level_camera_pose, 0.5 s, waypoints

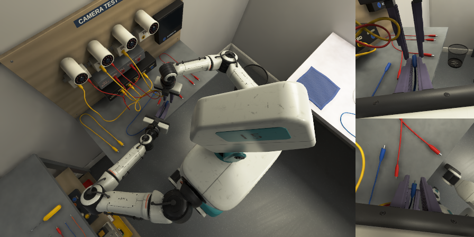R -12 957 460, 0 100 0, 94 0 -33, 26. L -24 965 428, 32 35 88, 94 0 -34, 11. Base. Camera 1038, 4 94 34, 100 -4 0
R497739365500600500594500467026 L494741357532535588594500466011 B500500500

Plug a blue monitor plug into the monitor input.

R488740380500600500589500454026 L494741357533535588594500465000
